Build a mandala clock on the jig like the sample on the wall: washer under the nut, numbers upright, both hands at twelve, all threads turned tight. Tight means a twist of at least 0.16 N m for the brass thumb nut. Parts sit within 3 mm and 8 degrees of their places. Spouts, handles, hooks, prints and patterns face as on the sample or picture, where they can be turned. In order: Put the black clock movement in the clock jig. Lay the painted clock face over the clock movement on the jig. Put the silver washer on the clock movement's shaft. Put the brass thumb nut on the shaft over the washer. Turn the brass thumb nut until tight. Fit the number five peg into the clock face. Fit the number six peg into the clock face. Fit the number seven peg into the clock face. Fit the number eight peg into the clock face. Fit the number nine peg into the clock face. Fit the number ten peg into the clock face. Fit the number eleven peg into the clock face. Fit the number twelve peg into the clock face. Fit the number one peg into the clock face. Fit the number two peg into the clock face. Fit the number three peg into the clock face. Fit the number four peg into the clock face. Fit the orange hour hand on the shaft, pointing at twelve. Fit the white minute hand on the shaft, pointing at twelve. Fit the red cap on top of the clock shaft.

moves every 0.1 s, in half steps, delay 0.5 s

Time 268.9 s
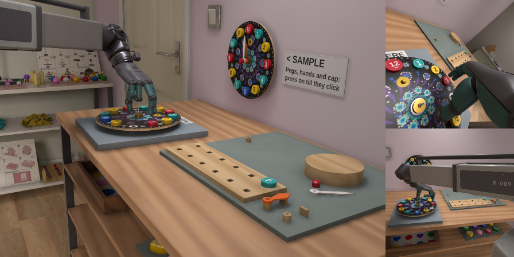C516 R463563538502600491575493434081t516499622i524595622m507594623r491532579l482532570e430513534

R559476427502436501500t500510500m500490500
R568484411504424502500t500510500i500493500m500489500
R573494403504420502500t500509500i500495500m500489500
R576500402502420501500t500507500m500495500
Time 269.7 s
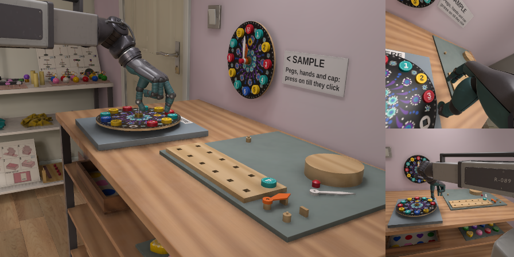C516 R479559518504600495599495489051t515513622i524576623m507580623r491532579l482532570e436508498

R580502401504420502500t500499501i500502500l500500501
R580502403502420501500t499496501m500504501
R580504403502418501500t500501500
R579508405501418503500t500502500
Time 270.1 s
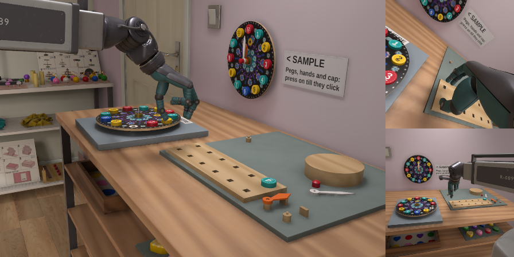C516 R492559501504600498592497540042t515518621i524574623m507576623r491532579l482532570e447507473

R579512405501416503500
R576516406499416502500
R576518406497418501500
R574520407497420503500
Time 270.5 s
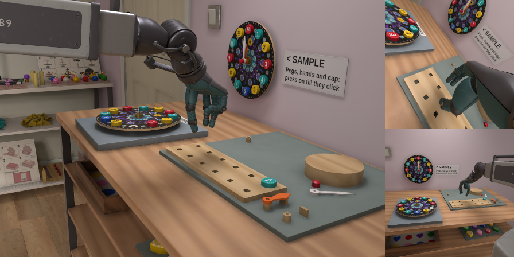C516 R508559480503600500555498584040t515519622i523574623m506574623r491532578l482532570e469508446

R572522411497422503500
R558524429497438501500
R541524450497456501500
R522520474496476500500
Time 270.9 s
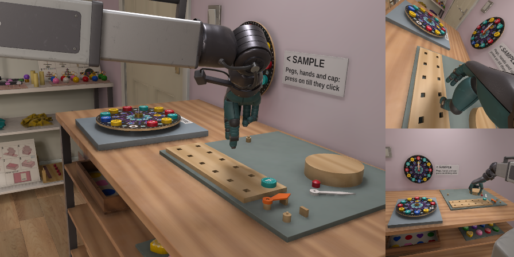C516 R524562460502600502498498600039t515521622i523574623m506574623r491532578l482532570e500510427

R508514492496490500500
hold
hold
hold
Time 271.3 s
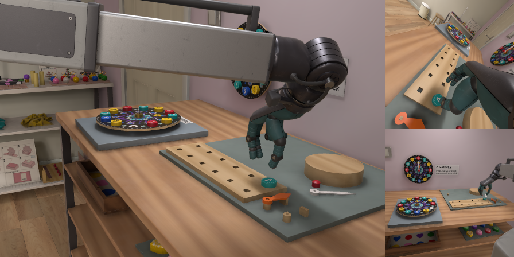C516 R538566443501600502450499587039t515521622i523574623m506574623r491532578l482532570e528514417

hold
hold
hold
hold
